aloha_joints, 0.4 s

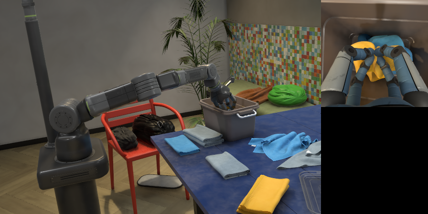R joints -160 -74 -106 56 104 -54 -19, 778 150 870, 50 20 -84, -44 -78 -44, 5, tips 0 -11 143, 10 0 143, 2 10 142, -7 -2 141. Camera 44 -1432 1400, 23 93 -27, 96 -26 -10
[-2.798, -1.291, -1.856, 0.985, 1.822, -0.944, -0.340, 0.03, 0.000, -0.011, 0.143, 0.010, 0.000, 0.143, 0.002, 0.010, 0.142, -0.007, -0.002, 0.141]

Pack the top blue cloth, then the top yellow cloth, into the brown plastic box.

[-2.806, -1.345, -1.851, 0.954, 1.820, -0.919, -0.368, 0.00, 0.000, 0.013, 0.125, -0.023, 0.000, 0.114, 0.000, -0.022, 0.115, 0.022, 0.000, 0.116]
